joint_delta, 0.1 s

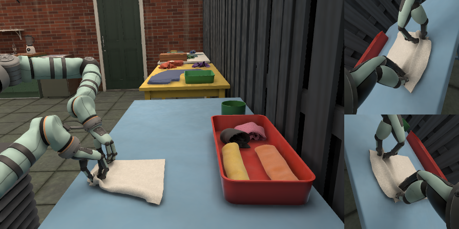R joints 46 35 -41 117 58 -97 66, 489 -63 20, 3 1 -100, 88 47 4, 4, tips 10 34 103, 16 48 105, 4 52 105. L joints 87 53 -91 118 54 -64 94, 490 59 19, 3 -2 -100, -88 48 -3, 1, tips 15 -35 103, 15 -49 105, 4 -49 105. Torso joints 190. Base. Camera 764 -780 425, -5 96 -29, 100 4 -4

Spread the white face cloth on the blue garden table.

R500501500499501499499496t505520491i500485494m500492497 L502500498499504498498499t501481491i502517493m500507496 B500500500
